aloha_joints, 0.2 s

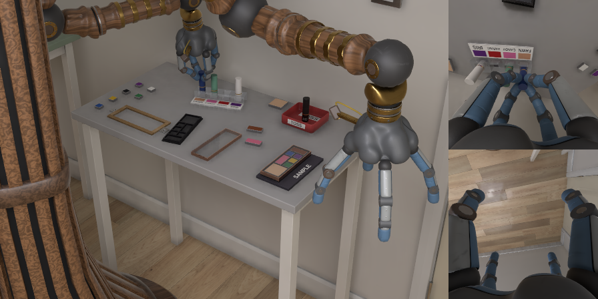R joints -20 45 94 107 -43 -98 -56, 494 -579 237, 3 0 -100, 88 -48 3, 195, tips 0 -110 179, 109 0 179, 0 109 179, -109 0 179. L joints -37 -12 39 106 -1 -85 4, 537 351 85, 17 16 -97, -98 -7 -19, 13, tips 0 16 178, 17 0 179, 1 -17 178, -16 0 177. Torso joints 611. Camera -215 -1402 1017, 36 76 -54, 90 -44 -2
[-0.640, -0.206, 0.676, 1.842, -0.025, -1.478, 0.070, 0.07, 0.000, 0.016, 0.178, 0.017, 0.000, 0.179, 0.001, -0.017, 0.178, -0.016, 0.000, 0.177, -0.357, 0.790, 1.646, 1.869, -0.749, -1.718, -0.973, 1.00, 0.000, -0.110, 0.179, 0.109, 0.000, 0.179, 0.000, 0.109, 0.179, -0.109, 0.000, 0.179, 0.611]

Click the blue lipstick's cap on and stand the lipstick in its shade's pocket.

[-0.626, -0.169, 0.709, 1.809, -0.002, -1.507, 0.024, 0.00, 0.000, -0.012, 0.158, -0.025, 0.000, 0.145, 0.000, 0.024, 0.146, 0.023, 0.000, 0.146, -0.357, 0.790, 1.646, 1.870, -0.749, -1.718, -0.974, 1.00, 0.000, -0.110, 0.179, 0.109, 0.000, 0.179, 0.000, 0.109, 0.179, -0.109, 0.000, 0.179, 0.611]
